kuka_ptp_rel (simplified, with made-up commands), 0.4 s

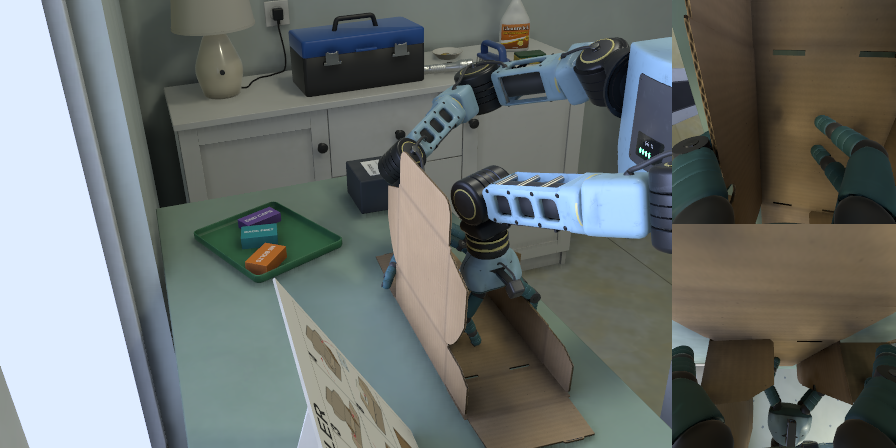R joints 57 64 -73 106 -61 54 21, 432 -123 30, -2 77 -64, -100 -3 0, 112, tips 19 -91 115, 19 92 114, -19 91 115, -19 -95 112. L joints 99 18 -110 97 -76 74 73, 407 19 22, -12 0 -99, 99 -2 -12, 67, tips 19 39 131, 19 -44 130, -19 -45 131, -19 39 131. Torso joints 611. Base. Camera 841 806 661, -22 -86 -46, -96 27 -6

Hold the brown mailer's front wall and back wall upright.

R: PTP_REL {A1 -0.01, A2 0.77, A3 -0.12, A4 1.25, A5 -0.83, A6 -1.44, A7 1.73}
R: SET_thumb({thumb_x 0.0, thumb_y 17.6, thumb_z 12.3})
R: SET_index({index_x 0.0, index_y -17.7, index_z 12.3})
R: SET_middle({middle_x 0.0, middle_y -18.3, middle_z 12.9})
R: SET_ring({ring_x 0.0, ring_y 2.7, ring_z 2.8})
L: GRIP(79.9)
L: SET_thumb({thumb_x 0.0, thumb_y 3.3, thumb_z -0.2})
L: SET_index({index_x 0.0, index_y -5.8, index_z 0.9})
L: SET_middle({middle_x 0.0, middle_y -6.5, middle_z -0.2})
L: SET_ring({ring_x 0.0, ring_y 4.1, ring_z -0.3})
